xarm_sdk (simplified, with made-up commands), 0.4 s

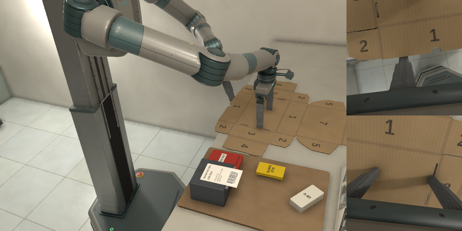R 630 41 15, 1 0 -100, -20 -98 0, 128. L 474 199 -9, 33 -7 -94, -21 -98 0, 0. Base. Camera 678 -1174 843, -29 78 -55, 96 28 -10
right.set_servo_cartesian([629.7, 41.3, 14.9, 180.0, -0.3, -11.8])
right.set_gripper_position(848)
left.set_servo_cartesian([474.0, 199.1, -8.6, 180.0, -20.1, -12.3])
left.set_gripper_position(0)
base.move(0.0, 0.0, 0.0)

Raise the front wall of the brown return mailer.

right.set_servo_cartesian([626.2, 40.7, 6.1, 179.9, -0.1, -11.7])
right.set_gripper_position(850)
left.set_servo_cartesian([482.1, 198.3, -6.1, 179.9, -20.1, -12.3])
